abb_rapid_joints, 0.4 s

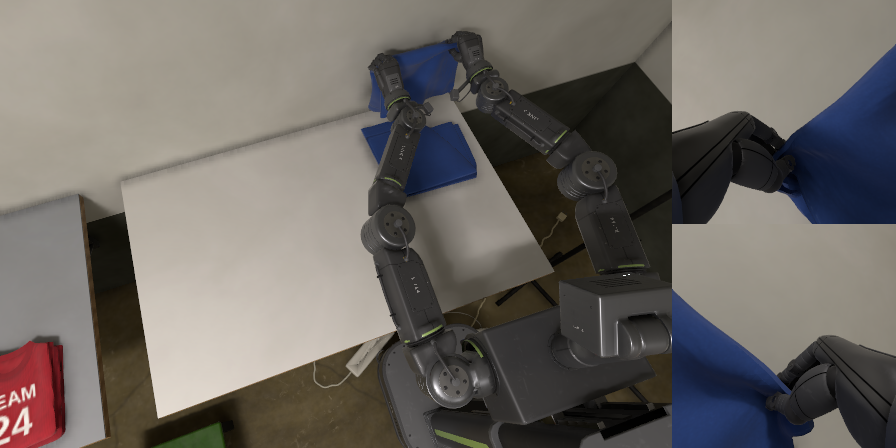R joints 98 15 -99 43 -4 -25 102, 848 -130 297, 86 4 -51, 51 2 86, 2, tips 14 27 104, 18 43 106, 3 40 107, -11 40 103, -23 40 92. L joints 100 8 -107 45 3 -39 104, 833 69 285, 86 3 -51, -51 -2 -86, 0, tips 17 -44 99, 18 -56 107, 3 -50 105, -10 -43 102, -23 -46 92. Torso joints 600. Base. Camera 108 428 1080, 38 -13 -92, -30 -96 1
T_ROB_R: MoveAbsJ [97.8,14.7,-98.9,42.6,-3.6,-25.1,102.2], vmax, fine, tool0;
T_ROB_R: g_MoveTo 1.6;
T_ROB_R: Set_thumb [13.8,27.2,104.3];
T_ROB_R: Set_index [18.4,42.5,105.7];
T_ROB_R: Set_middle [2.7,40.3,106.7];
T_ROB_R: Set_ring [-10.8,39.8,103.0];
T_ROB_R: Set_little [-22.8,39.9,92.0];
T_ROB_L: MoveAbsJ [99.9,7.6,-106.5,45.4,2.6,-39.0,104.1], vmax, fine, tool0;
T_ROB_L: g_MoveTo 0.0;
T_ROB_L: Set_thumb [17.4,-43.8,98.6];
T_ROB_L: Set_index [17.6,-56.4,106.8];
T_ROB_L: Set_middle [2.9,-50.2,105.4];
T_ROB_L: Set_ring [-10.4,-43.1,102.4];
T_ROB_L: Set_little [-23.4,-45.6,92.0];
Set_torso [600.4];
Set_base [0.0,0.0,0.0];

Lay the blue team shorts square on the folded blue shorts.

T_ROB_R: MoveAbsJ [93.3,13.2,-94.7,39.0,-16.4,-24.2,109.9], vmax, fine, tool0;
T_ROB_R: g_MoveTo 0.0;
T_ROB_R: Set_thumb [19.7,71.1,76.2];
T_ROB_R: Set_index [13.6,14.4,88.6];
T_ROB_R: Set_middle [5.4,25.2,97.4];
T_ROB_R: Set_ring [-10.4,38.6,102.3];
T_ROB_R: Set_little [-23.2,40.2,91.9];
T_ROB_L: MoveAbsJ [96.3,6.2,-106.2,42.1,-5.6,-38.8,110.4], vmax, fine, tool0;
T_ROB_L: Set_thumb [18.7,-68.6,80.0];
T_ROB_L: Set_index [16.3,-25.4,92.7];
T_ROB_L: Set_middle [4.5,-36.7,98.4];
T_ROB_L: Set_ring [-10.4,-43.9,102.3];
T_ROB_L: Set_little [-23.3,-45.6,92.0];
Set_base [-0.1,0.2,0.0];
